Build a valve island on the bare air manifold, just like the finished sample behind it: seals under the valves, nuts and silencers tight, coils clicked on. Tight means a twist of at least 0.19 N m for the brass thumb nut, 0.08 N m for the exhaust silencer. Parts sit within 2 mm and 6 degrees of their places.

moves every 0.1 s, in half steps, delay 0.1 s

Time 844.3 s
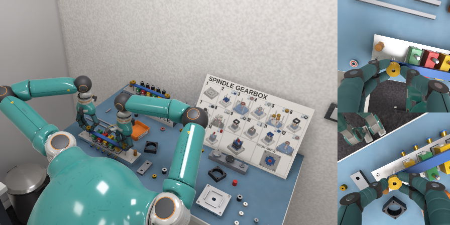C539 R463736479500600500461500592014t500483645i512514646m488515646e530665445 L418735506500600500582500443014t500518645i512486647m488487647e348680482

R498498499500620500500e486470488 L503498499501620498500
R497498501499620502500 L503500499501620498500
R496498500500620500500e480466485 L501498498501620498500
R497496501502620501500 L501498498501620498500
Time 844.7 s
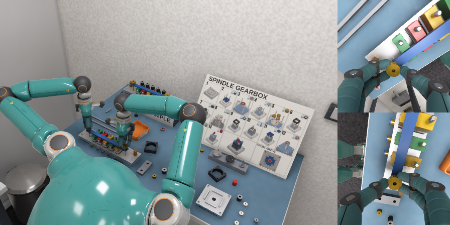C539 R463736479500600500536500593014t500484645i512514646m488515646e527661443 L418735506500600500519500402014t500518645i512486647m488487647e348681482

R497498501502620501500e477462482 L501498498500620500500
R497498501502620501500 L501498498500620500500
R497496501500620500500e471464480 L501498498500620500500e499506502
R497496501499600502500 L501498498501602498500
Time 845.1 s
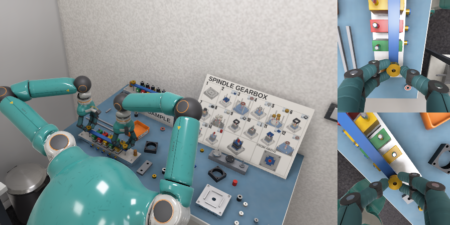C539 R463736479501600500598500519014t500484645i512515646m488516646e521651439 L418735506500600500428500431014t500518645i512486647m488487647e348681482

R497496501500556500500 L501498498500556500500
L501498498500518500500t500491497m500508497
Lt500490497
Lt500489496m500509496
